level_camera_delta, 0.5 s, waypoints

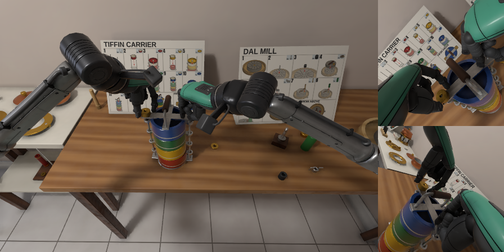R -12 331 362, -26 93 25, -66 -36 66, 0, tips 21 44 80, 17 51 125, 6 44 74, -10 40 66, -22 38 60. L -119 324 371, 0 100 1, -26 1 -97, 4, tips -1 -35 125, 31 -65 126, 6 -44 70, -9 -41 62, -22 -40 56. Base. Head 0 42. Camera 543, 0 72 70, 100 0 0

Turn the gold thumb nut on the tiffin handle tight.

R502511501498500498500t500500500i500498499m500500500r500500500l500500501 L500501501500500500501t518499498i485501499m500500500r500500499l500500500 B500500500
